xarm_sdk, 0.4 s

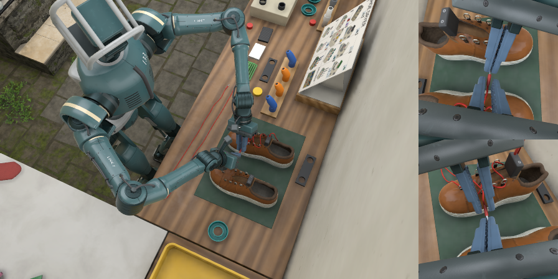R 522 -12 102, 34 60 -72, 93 -12 33, 2. L 526 25 106, 23 -50 -83, -94 12 -33, 12. Base. Camera 676 -530 1392, -20 38 -90, 90 43 -2
right.set_servo_cartesian([522.5, -12.3, 102.5, 155.2, -37.1, 97.9])
right.set_gripper_position(15)
left.set_servo_cartesian([525.8, 25.4, 106.1, -158.2, -26.3, -107.5])
left.set_gripper_position(95)
base.move(0.0, 0.0, 0.0)

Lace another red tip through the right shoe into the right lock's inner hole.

right.set_gripper_position(0)
left.set_servo_cartesian([525.8, 25.3, 106.6, -157.9, -26.7, -107.7])
left.set_gripper_position(2)
base.move(-0.2, 0.1, 0.0)
